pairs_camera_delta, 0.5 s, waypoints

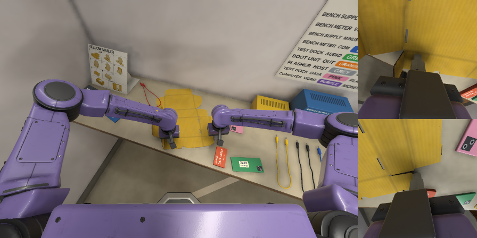R 197 101 736, 9 55 83, 99 -11 -4, 0. L -46 116 732, 0 56 83, 100 -6 4, 0. Base. Head 0 56. Camera 686, 0 -56 -83

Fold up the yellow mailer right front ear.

R: position x=-31 y=-22 z=-35 rotation rx=-0.5 ry=-5.7 rz=+3.9 grip=+1 | L: position x=+0 y=+5 z=+5 rotation rx=-0.2 ry=+0.2 rz=-0.1 | base forward=+0 left=+0 turn_left=+0.0 | head pan=-0.1 tilt=+0.0
